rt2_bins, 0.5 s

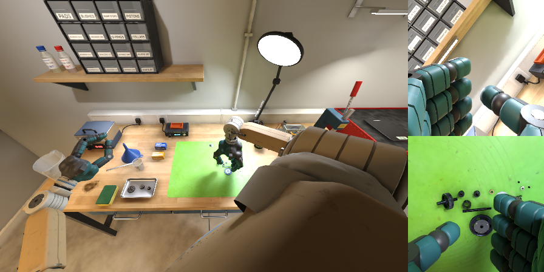R 296 -484 72, -1 -1 -100, -80 -60 1, 43, tips 0 -36 180, 43 33 183, 14 33 183, -14 33 183, -43 33 183. L 695 -46 276, 48 -87 12, -49 -38 -78, 11, tips 0 20 180, 43 -17 184, 14 -17 184, -14 -17 184, -43 -17 184. Camera 75 -63 731, 49 -51 -70, -72 -70 0

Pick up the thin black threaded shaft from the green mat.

0 128 128 128 128 128 128 183 128 128 128 128 128 128 128 128 128 128 128 128 128 128 128 140 141 133 121 94 162 237 128 128 128 128 128 128 128 128 128 128 128 128 128 128 128
